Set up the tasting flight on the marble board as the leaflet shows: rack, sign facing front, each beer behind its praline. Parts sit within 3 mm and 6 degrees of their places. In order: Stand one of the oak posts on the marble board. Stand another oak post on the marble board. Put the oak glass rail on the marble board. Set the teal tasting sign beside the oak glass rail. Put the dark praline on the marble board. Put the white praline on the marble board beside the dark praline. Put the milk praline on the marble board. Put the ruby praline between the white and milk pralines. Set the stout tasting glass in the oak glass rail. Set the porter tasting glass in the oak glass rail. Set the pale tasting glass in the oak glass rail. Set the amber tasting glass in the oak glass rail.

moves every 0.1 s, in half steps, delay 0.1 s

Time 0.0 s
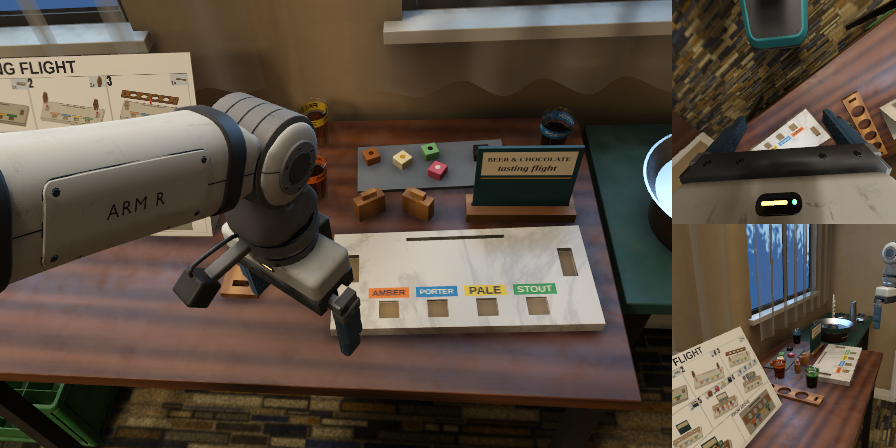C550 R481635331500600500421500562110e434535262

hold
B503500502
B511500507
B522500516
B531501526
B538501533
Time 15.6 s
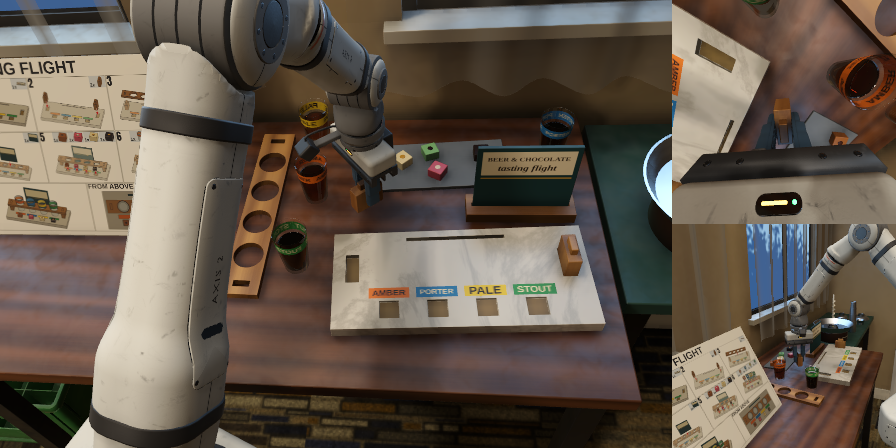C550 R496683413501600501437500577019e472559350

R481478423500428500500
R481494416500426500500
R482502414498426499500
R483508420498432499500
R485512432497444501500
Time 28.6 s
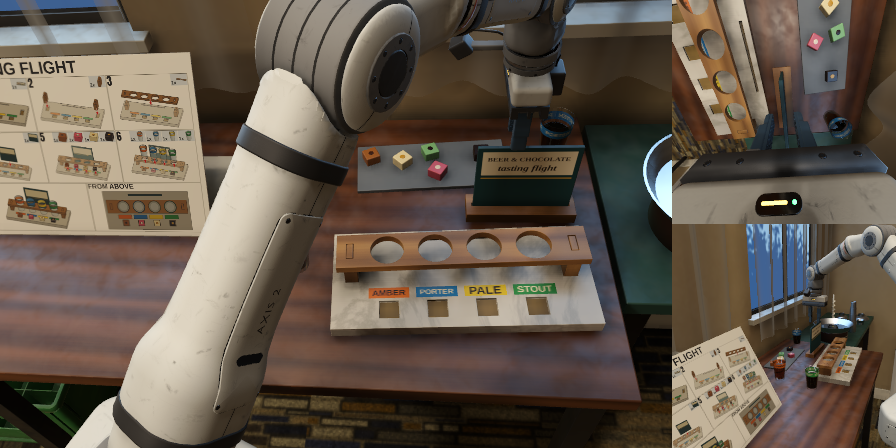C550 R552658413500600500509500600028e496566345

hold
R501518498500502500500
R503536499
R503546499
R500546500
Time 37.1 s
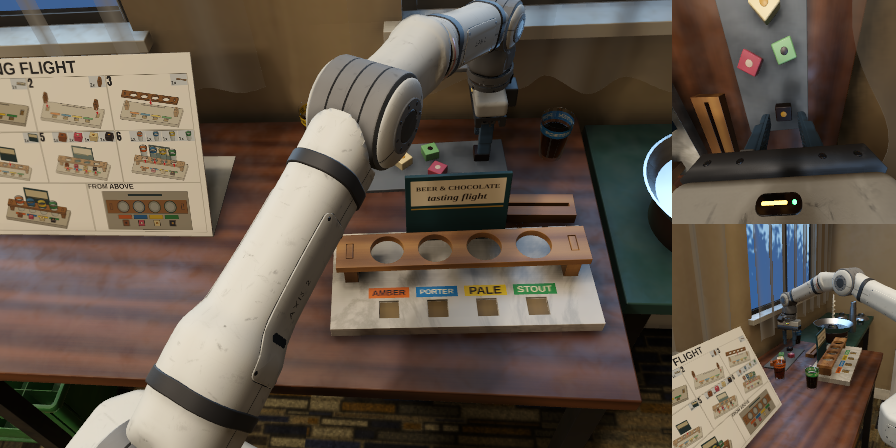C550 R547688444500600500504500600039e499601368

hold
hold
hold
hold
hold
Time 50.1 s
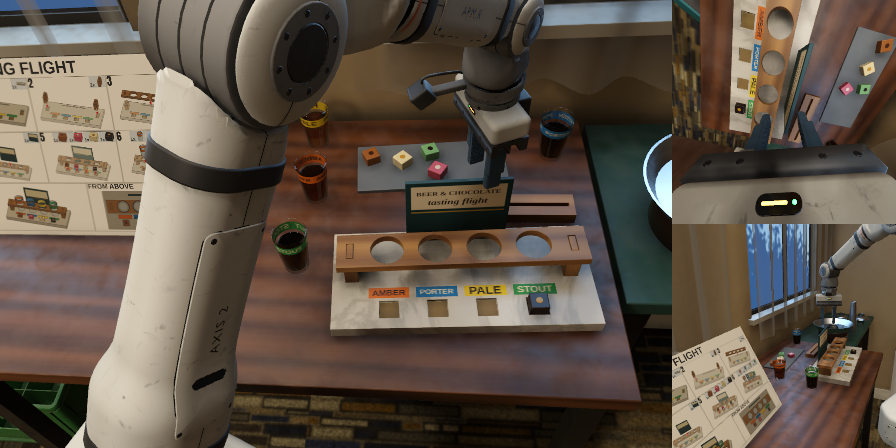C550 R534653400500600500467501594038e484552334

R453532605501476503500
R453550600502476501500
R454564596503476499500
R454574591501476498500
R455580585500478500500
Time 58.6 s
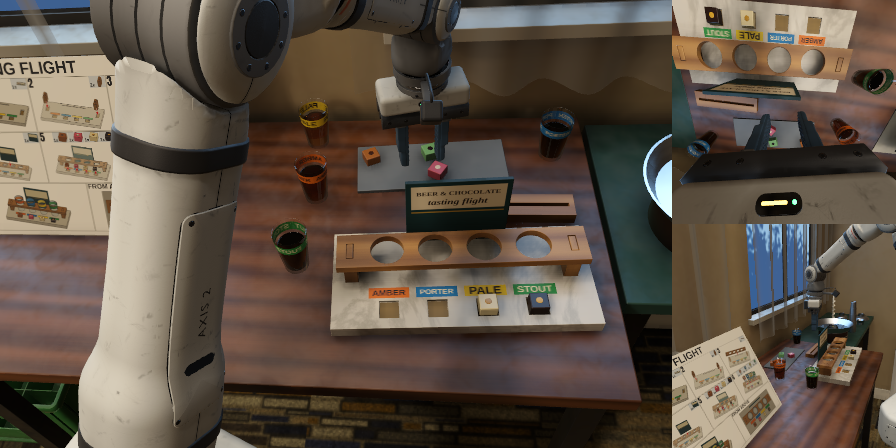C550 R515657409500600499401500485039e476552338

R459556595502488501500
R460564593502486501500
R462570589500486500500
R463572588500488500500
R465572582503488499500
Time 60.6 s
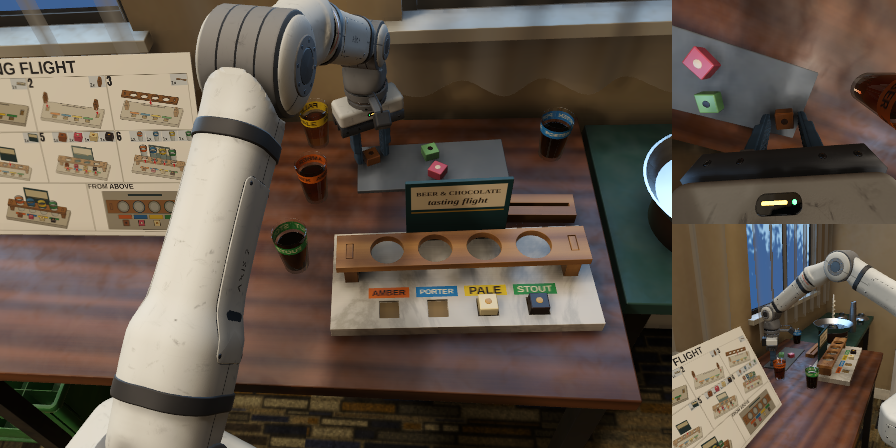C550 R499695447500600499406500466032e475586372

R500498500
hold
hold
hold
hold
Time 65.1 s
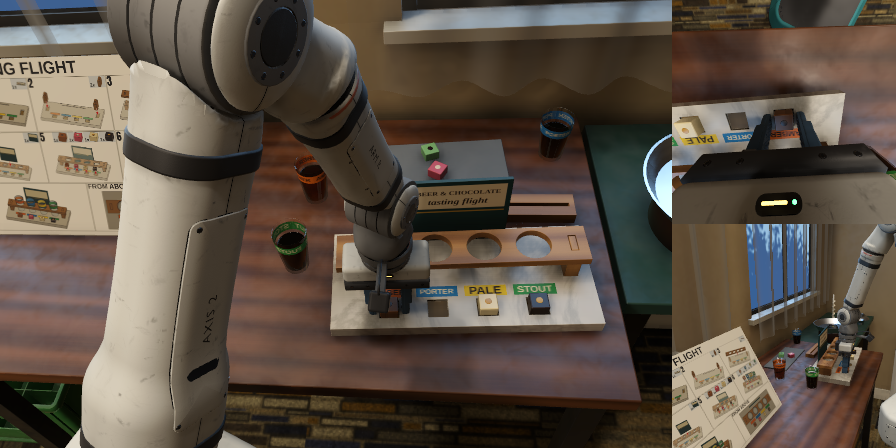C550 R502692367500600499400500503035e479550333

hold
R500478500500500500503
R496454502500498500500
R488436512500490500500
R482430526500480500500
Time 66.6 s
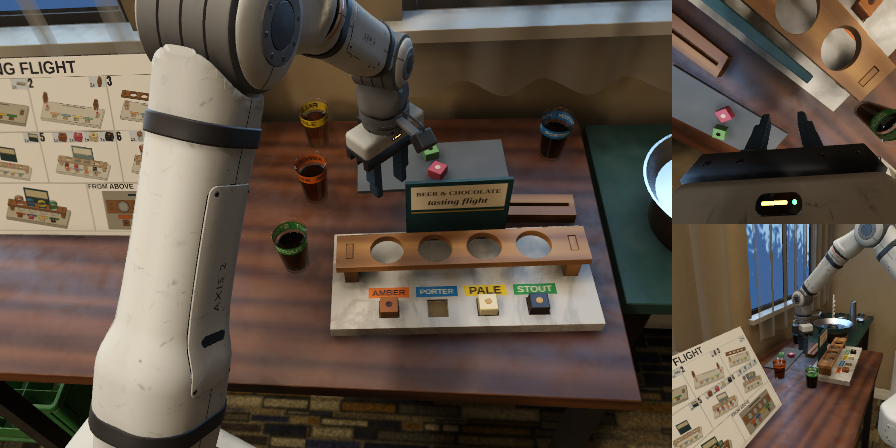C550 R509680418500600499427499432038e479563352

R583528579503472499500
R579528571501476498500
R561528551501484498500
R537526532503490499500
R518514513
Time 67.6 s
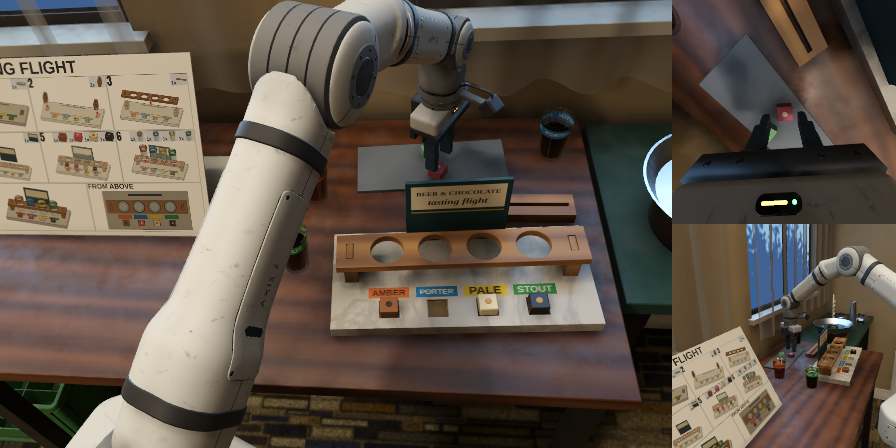C550 R527688435500600499442500418038e489582364

R498514499
R498530499
R498536499
R498528499500500500485
R498514499
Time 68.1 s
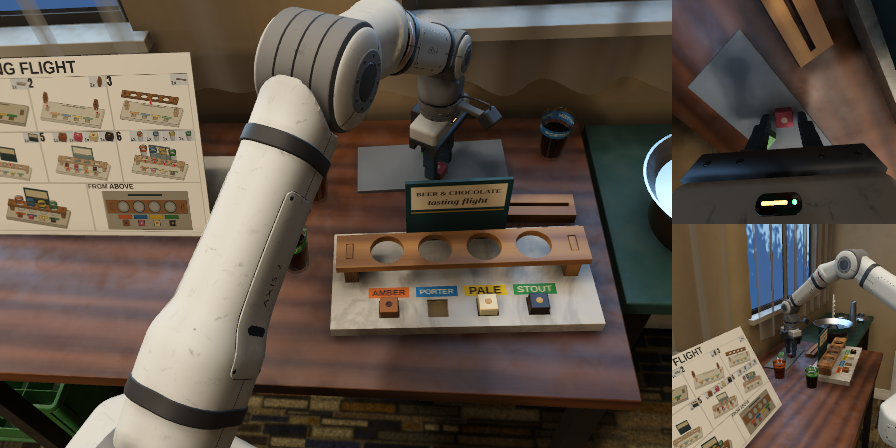C550 R527695435500600499442499418038e490586366

hold
R500498500
hold
hold
hold
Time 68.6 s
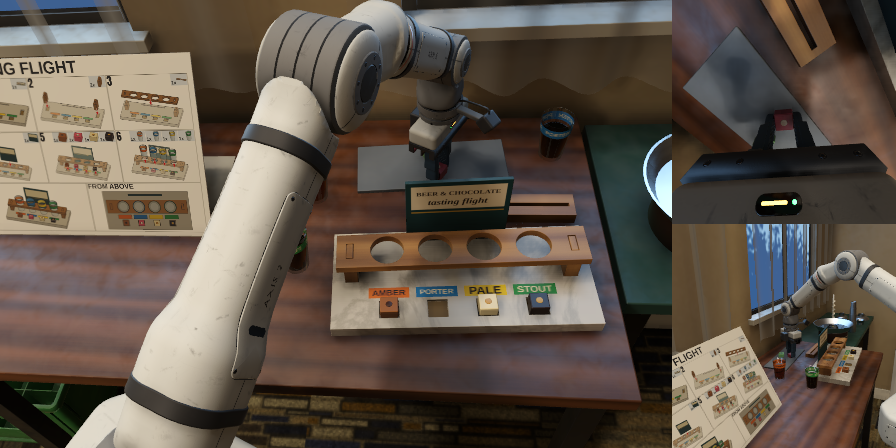C550 R527695435500600499442500418026e490586366

hold
R499472497
R498442492500498500500
R498418473501492498500
R496406453500486500500
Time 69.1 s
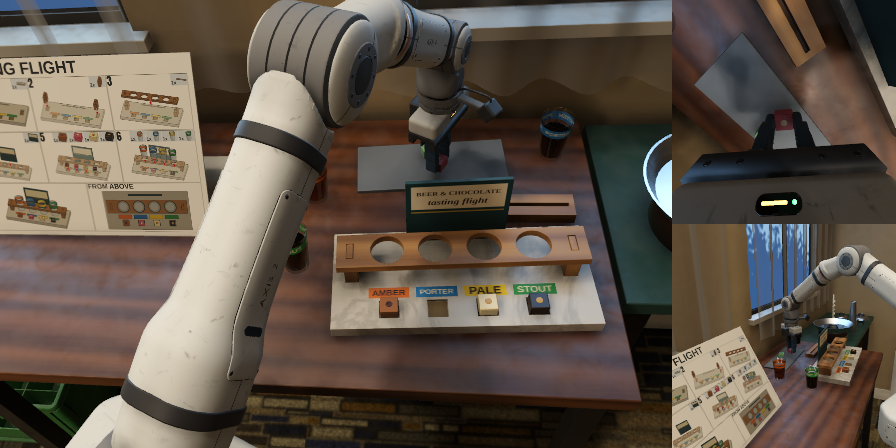C550 R526684433501600500445500417026e488578361

R493400435500482500500
R491402427500480500500
R490406419500478500500
R492412413499478502500
R491430406497476501500
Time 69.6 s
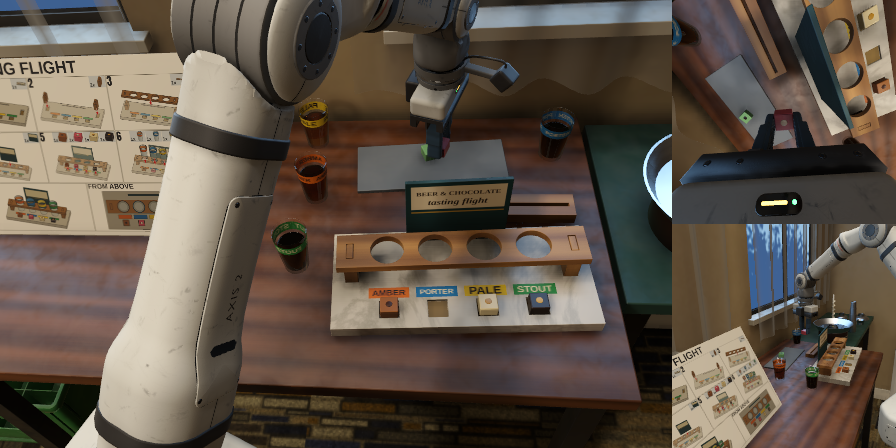C550 R524658412500600501461501408026e481556341

R491452399497476501500
R491488394498478499500
R491520394500478500500
R491554403499478502500
R492578413497480501500
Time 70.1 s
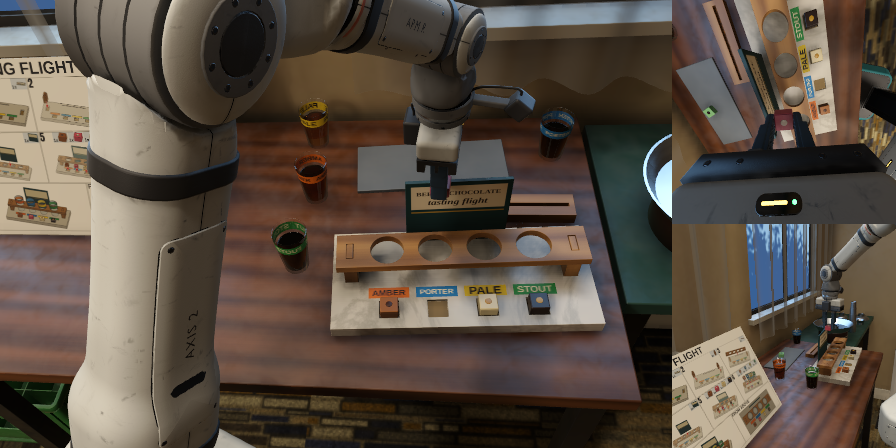C550 R522658385500600501482501402026e476545324

R493590423498482499500
R495592431500484500500
R496586444500488500500
R496578460498490499500
R497566477
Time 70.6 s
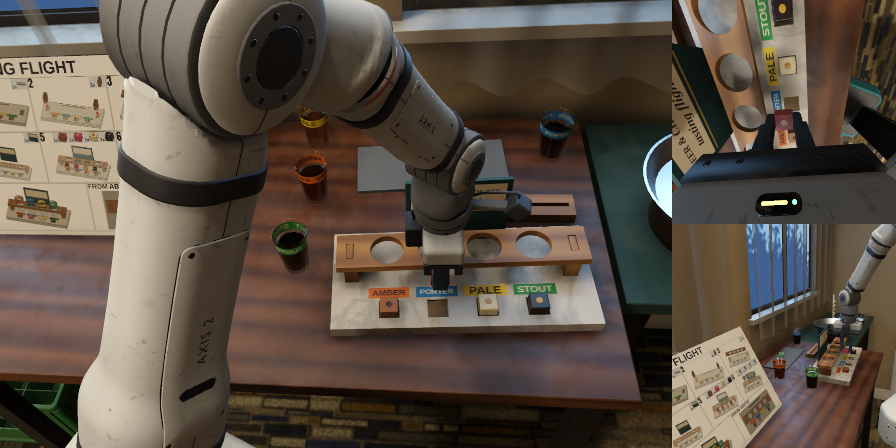C550 R520682368500600500496500400026e483548326

R499552490500498500500
R500528496
hold
hold
R500500500
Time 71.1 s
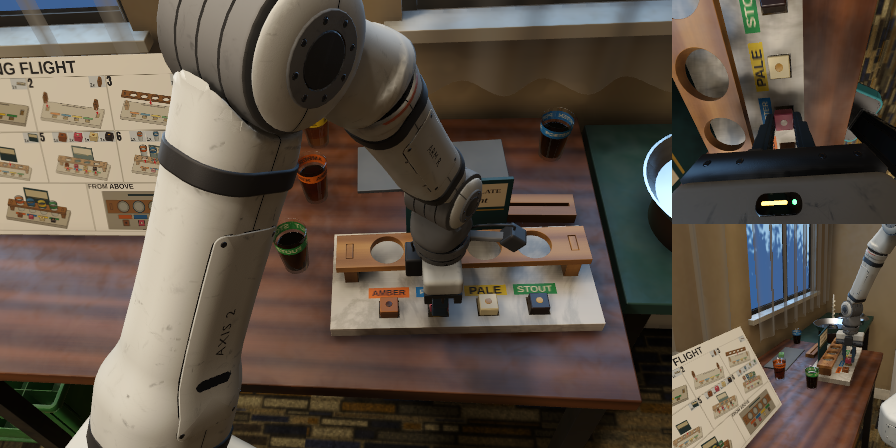C550 R520689366500600500497500400026e487551329

hold
hold
hold
R500504500
R501508498
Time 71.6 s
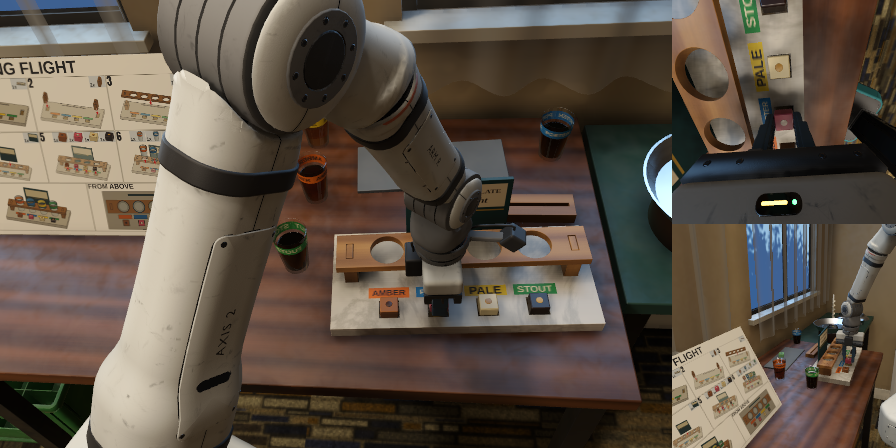C550 R520690366500600500497500400026e487551330

R501508498500498500500
R500508500
R498510499
R500510500
R500506500
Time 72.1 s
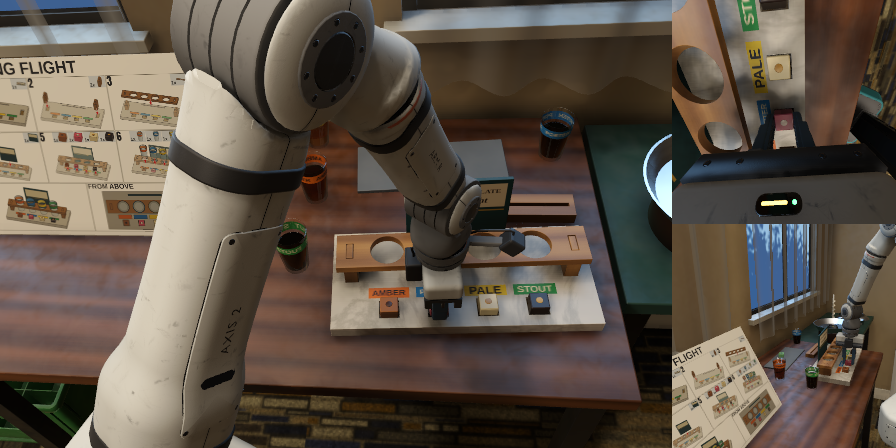C550 R520692366500600500498500400026e488553331

hold
hold
R500502500500500500509
hold
hold
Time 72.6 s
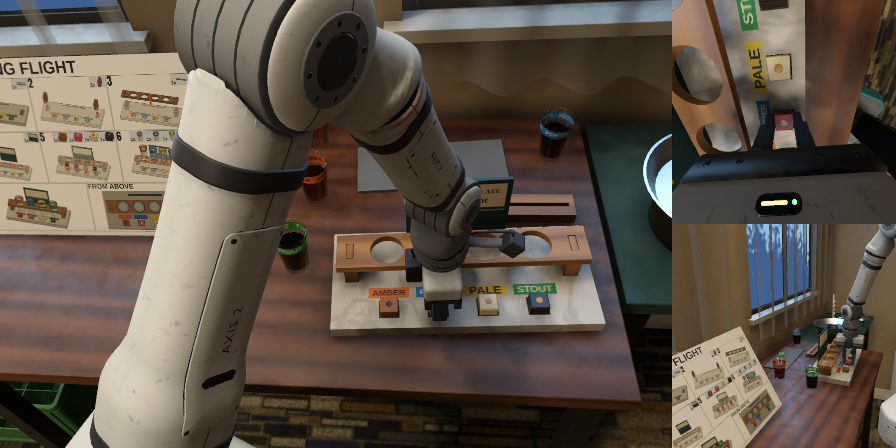C550 R520693366501600500498500400035e489553332

hold
R500498500
hold
hold
hold
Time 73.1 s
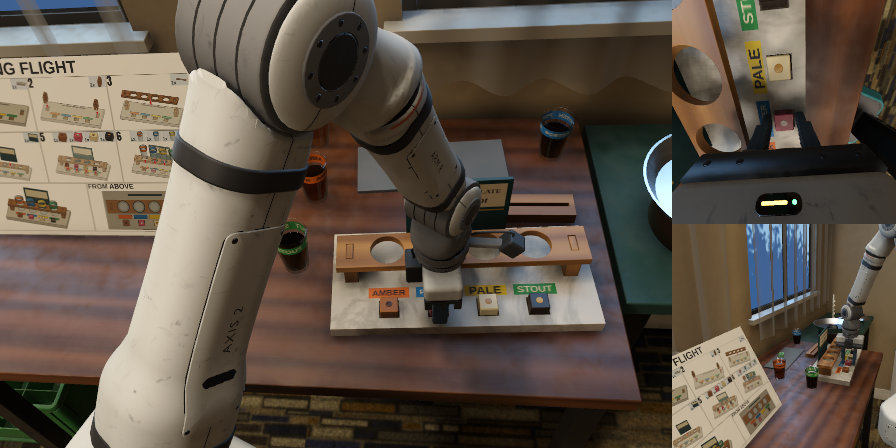C550 R520693366500600500498500400035e488553331

R498480499
R493458500500502500500
R479448504500506500500
R466448510500510500500
R454456514500512500500
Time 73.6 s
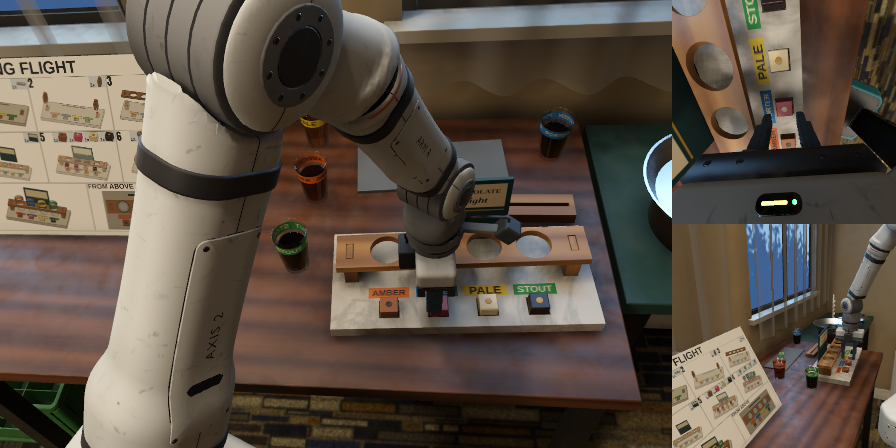C550 R516683367501600500493500400035e481547326

R445466521500514500535
R435474531499518502500
R425480539499520502500
R414486546500520500500
R406488551502522501500
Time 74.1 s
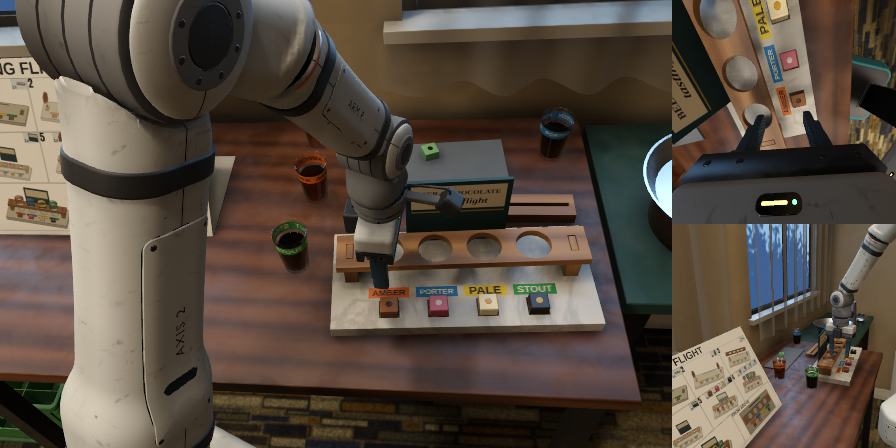C550 R497676377501600499477500403063e469544325

R404488554501524503500
R404488554499524502500
R411488551500522500500
R421488546502518501500
R440498534501514503500
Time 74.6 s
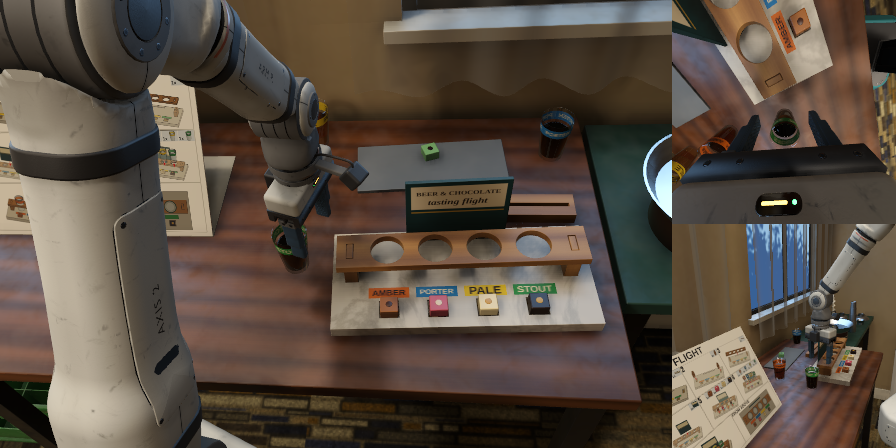C550 R472672391501600499457500410070e459544330

R462508521501510503500
R481508512
hold
hold
hold
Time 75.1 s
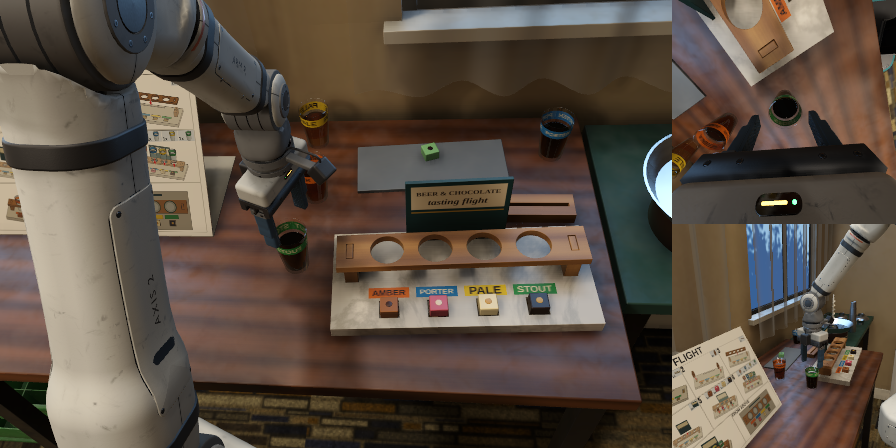C550 R467673394500600500453500412070e457545332

hold
R498520499
R495542497
R496548500
R499540502500500500476
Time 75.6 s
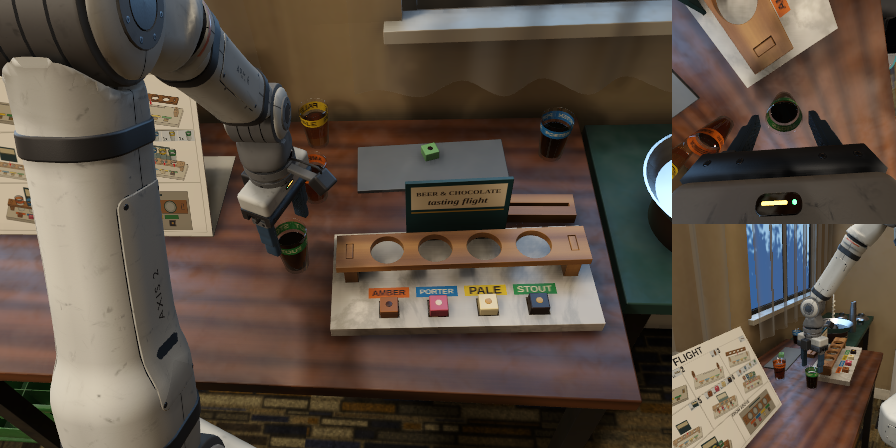C550 R466681393500600500453500412070e457548337

R500522500
hold
hold
hold
hold
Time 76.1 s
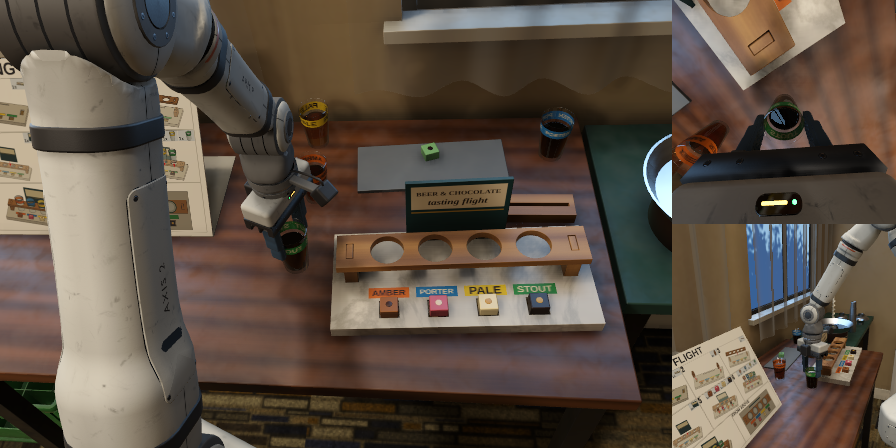C550 R466684393500600500453500412054e458549340

hold
R501476498500500500490
R502452497500502500500
R506432494
R511422490500504500500
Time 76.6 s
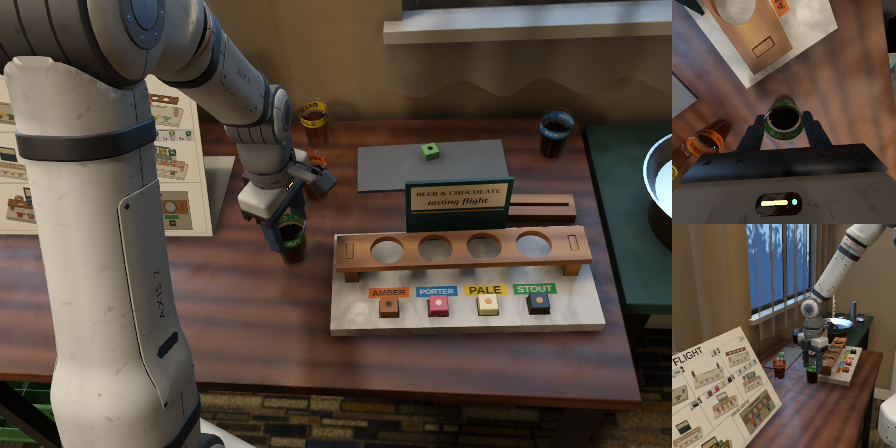C550 R467675393500600500452500412053e457545333

R522422487500508500500
R534428486500510500500
R550444486500510500500
R567458487498510499500
R579472489498510499500
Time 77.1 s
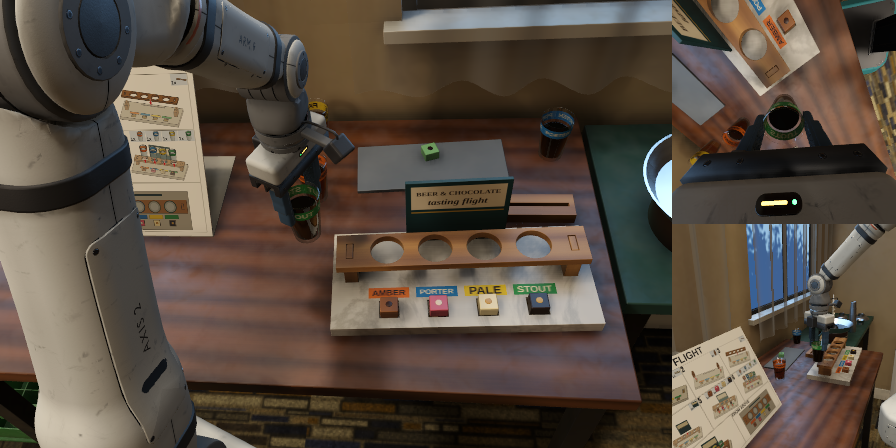C550 R478657389500600500445500417053e459540319

R588482490500512500500
R591490489500512500500
R592494490499510497500
R591498492499510497500
R591502492501512498500
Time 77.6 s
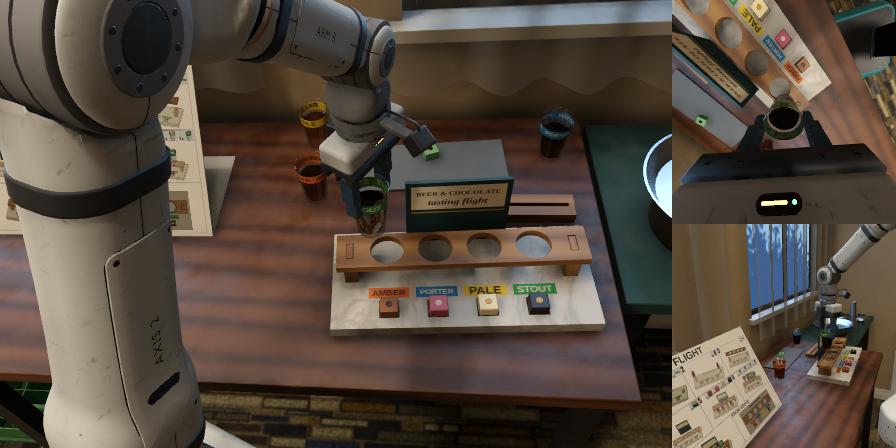C550 R503655386500600499437500423053e467541320

R594502491500512500500
R592502490500510500500
R591504492501510498500
R591506492499512497500
R592506495498512499500
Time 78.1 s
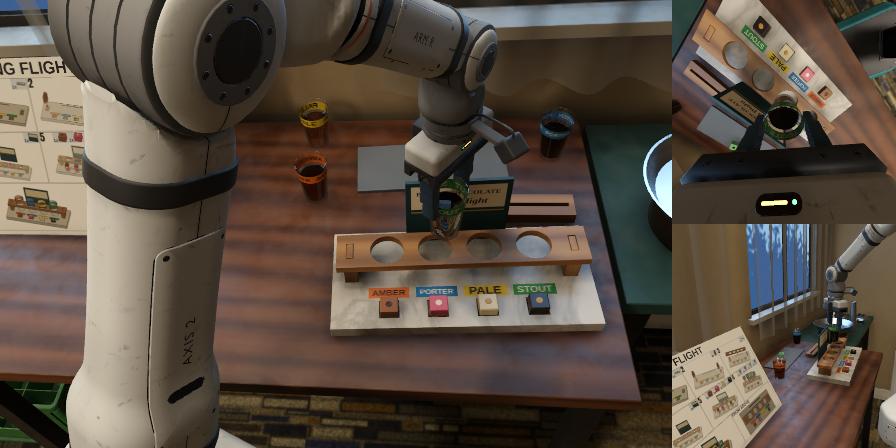C550 R528656384500600500428500430053e479545324

R591508497500510500500
R588508497501510498500
R582508500501510498500
R568514504500508500500
R552524503500506500500
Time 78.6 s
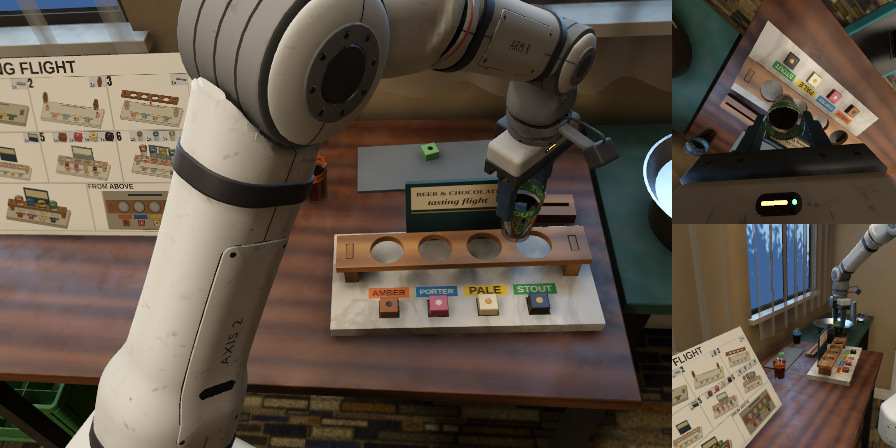C550 R551659383499600500422499437053e492553328

R529528501
R512528500
R502516501
hold
R498498499
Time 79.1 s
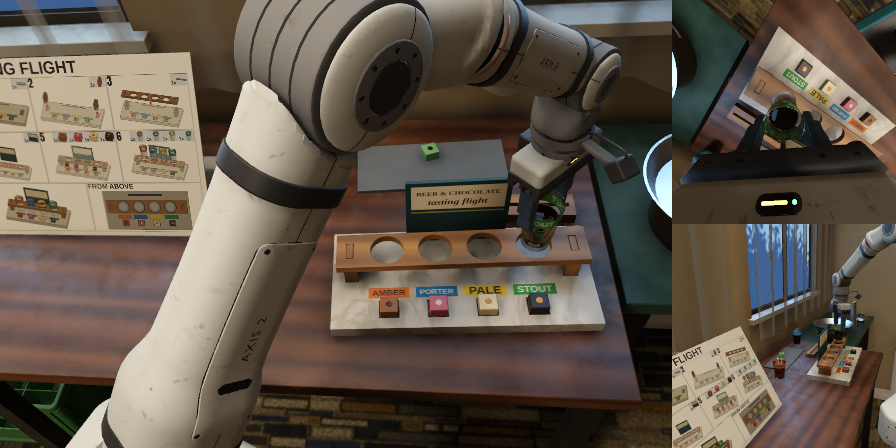C550 R555665384500600500422500438053e496557330

hold
hold
hold
R500510500
R500522500
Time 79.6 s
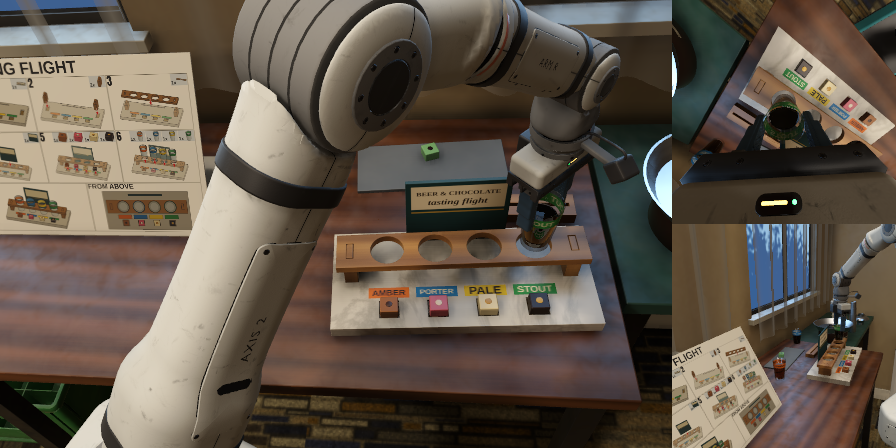C550 R555665383500600500422500438053e497557331

R500530500
R500530500
R500530500
R500530500
R500524500
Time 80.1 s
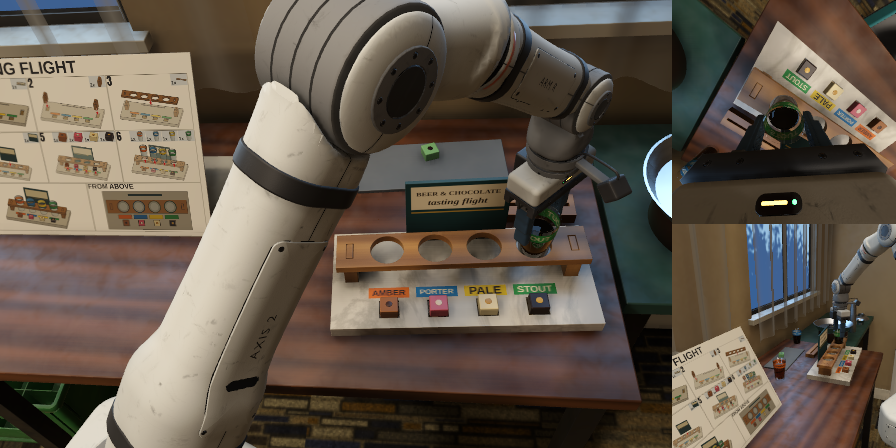C550 R555674384500600500422500438053e499560333

R498518499
R498514499
R500512500
R500508500
hold
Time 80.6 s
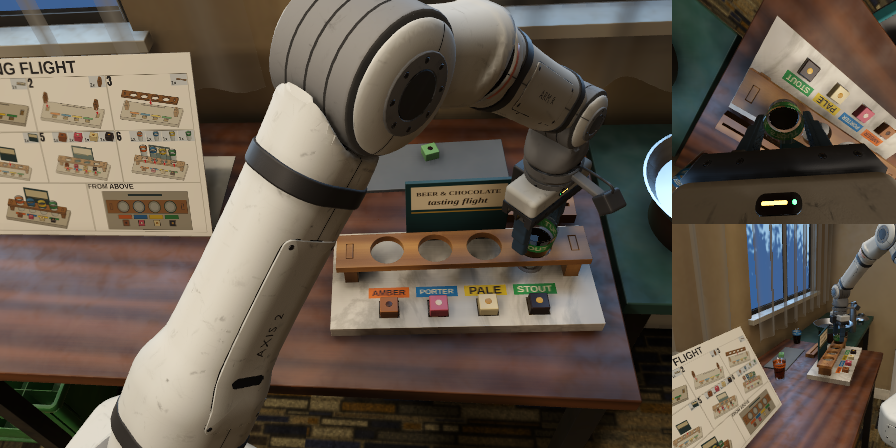C550 R555678384500600500422500438053e501562334

hold
R500500500500500500510
R500500500500500500507
hold
hold
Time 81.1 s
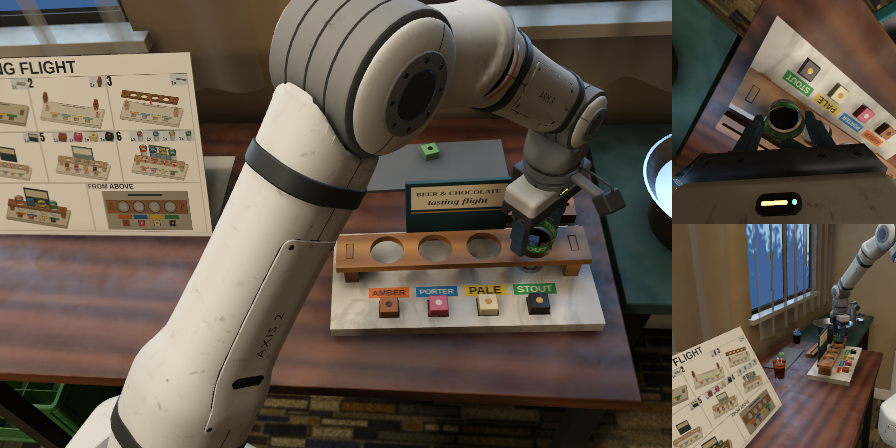C550 R555678384500600500422500438063e501562334

hold
hold
hold
hold
R498478499500500500509
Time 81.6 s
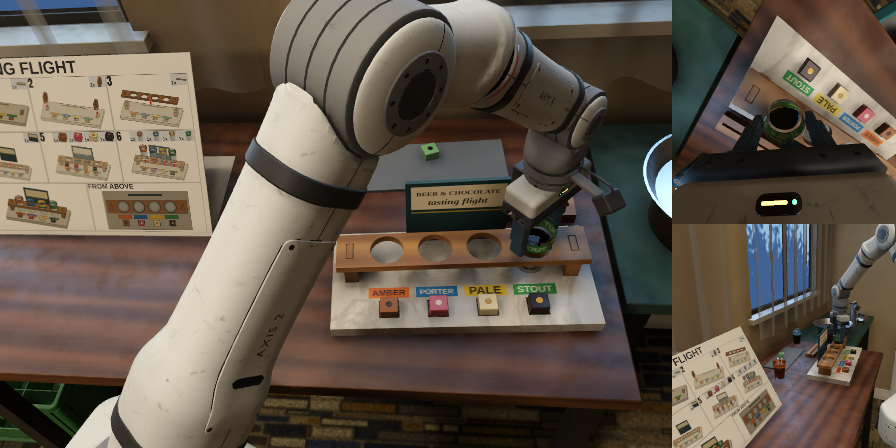C550 R555678384500600500422500438060e501562334

R502456501500502500500
R510450511503506502500
R523464523507512504500
R537482543509520505500
R543494556509528505500
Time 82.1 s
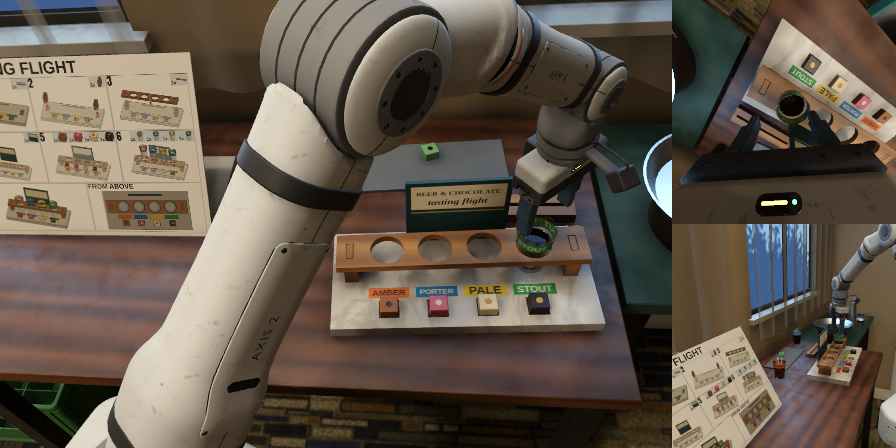C550 R560669389498600504416500446069e501561334

R544500566509532505500
R539500575509536505500
R535502593510542503500
R532504610512548503500
R529508623513554501500
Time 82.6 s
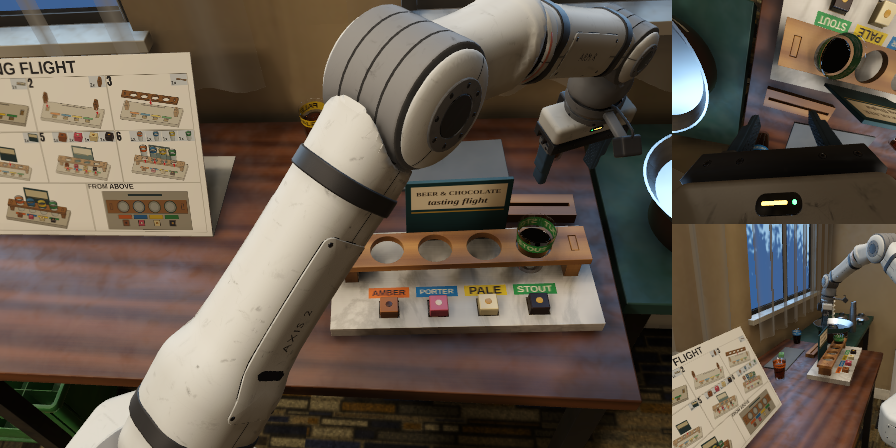C550 R570669412497599514402500480069e509577344

R527508626513554501500
R524508622514552499500
R522508614514550497500
R518512586514538497500
R511518556512524496500
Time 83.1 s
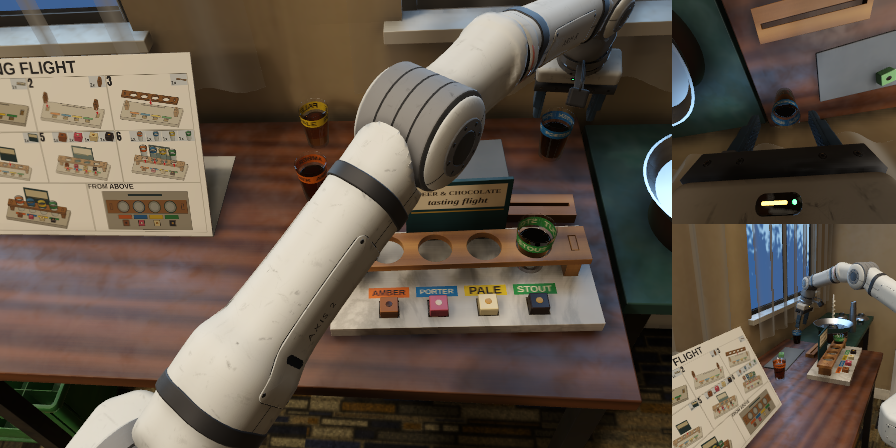C550 R577672442506597524403500526069e512601359

R507510527508512498500
hold
hold
hold
hold
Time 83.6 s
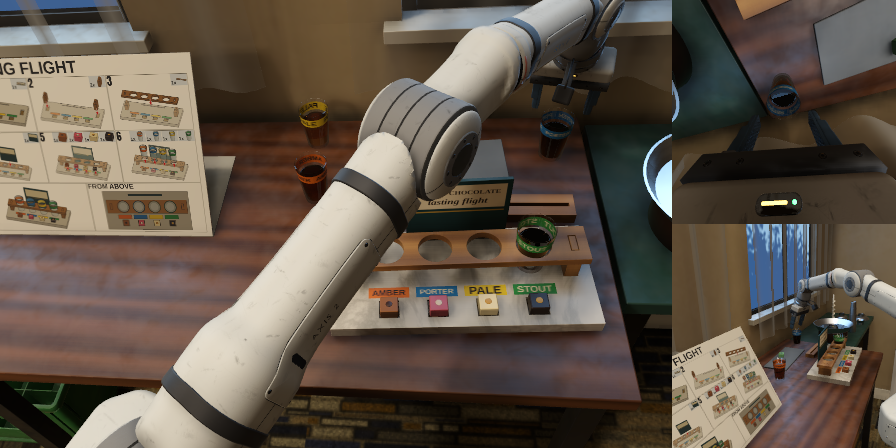C550 R578673446508596527405500531069e512604360

R500522500
R501542498
R500550500
R498542499500500500476
R498522499
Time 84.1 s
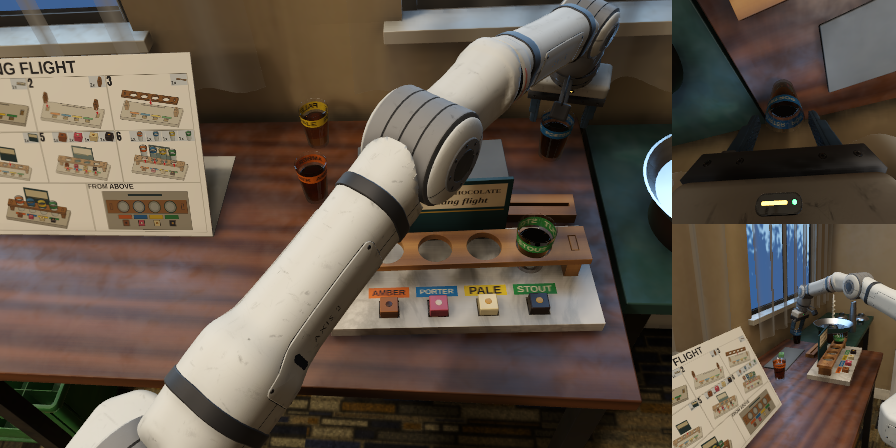C550 R577683446508596527405500531069e513607361

hold
hold
hold
hold
hold
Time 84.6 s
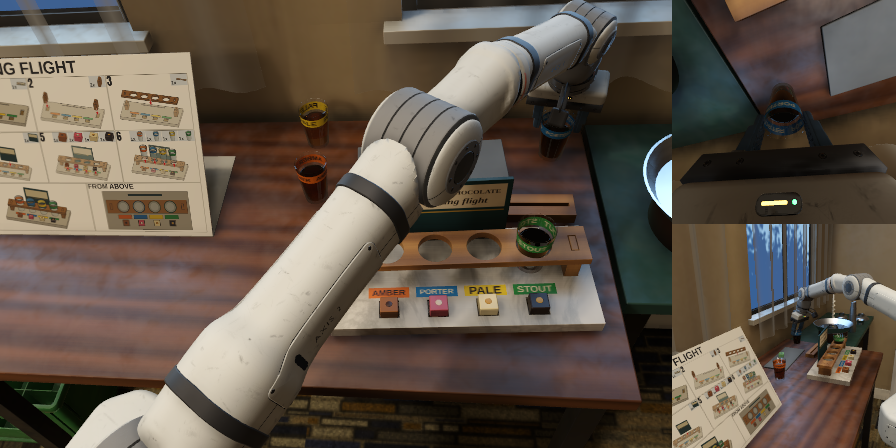C550 R577683446508596527405500531053e513607361

R500500500500500500491
hold
hold
R498478496
R492456490501502498500
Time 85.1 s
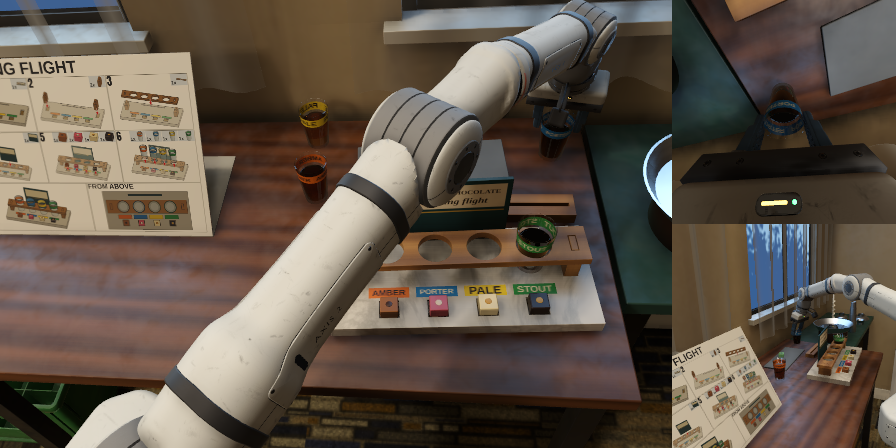C550 R577682446508596527405500531053e512606361

R480436476501504498500
R466432463500506500500
R458432454499508502500
R452436448499510502500
R451438445500510500500
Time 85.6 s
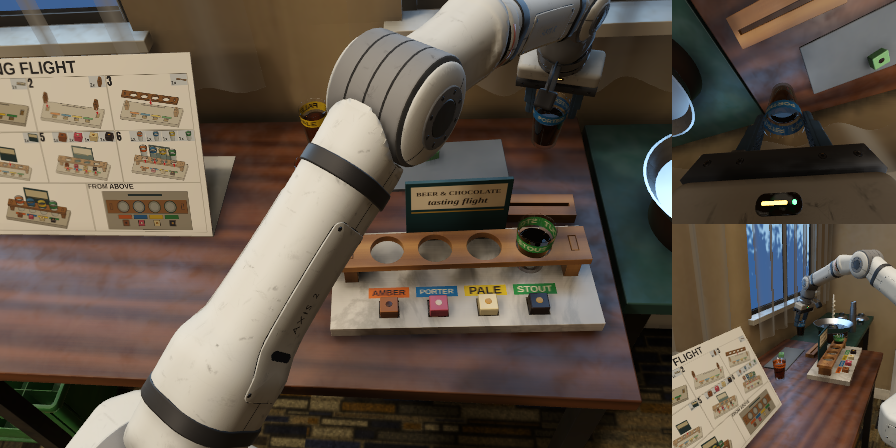C550 R568665436511596527407500537053e504580352

R450438444500510500500
R450440444499510502500
R450442444497512501500
R449444441497512501500
R448446438500510500500
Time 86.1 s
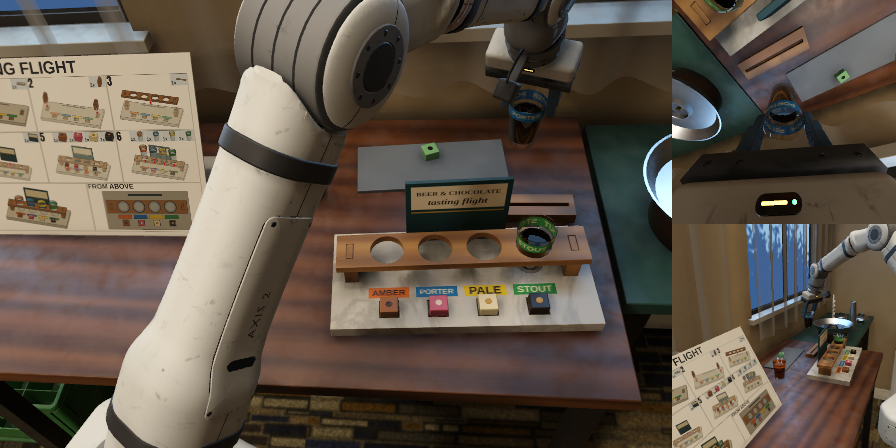C550 R554649421514596526411500547053e491558338

R448452436500510500500
R448458436499510502500
R445466432499510502500
R445474429499512502500
R444488426500512500500
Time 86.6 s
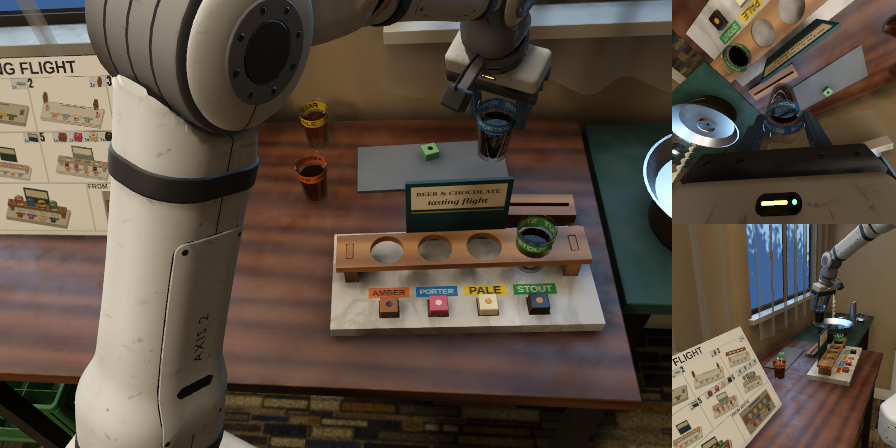C550 R539639402516596525417500555053e477544321

R446506430498510499500
R450524439497510501500
R453540450499510502500
R458558465500510500500
R461570479500510500500
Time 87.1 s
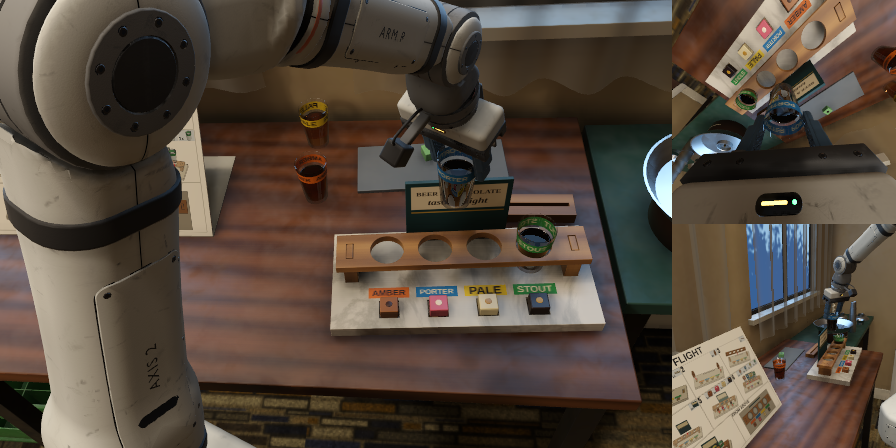C550 R526647387519596523423500563053e468539312

R471574490499508502500
R481568496
R489554498500502500500
R496538500
R498518499
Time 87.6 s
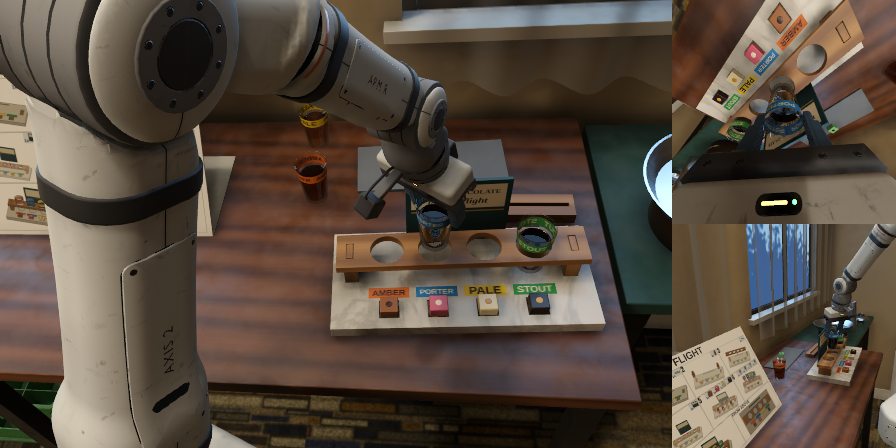C550 R521664386519596522425500566053e472542319

hold
hold
hold
hold
R503514499
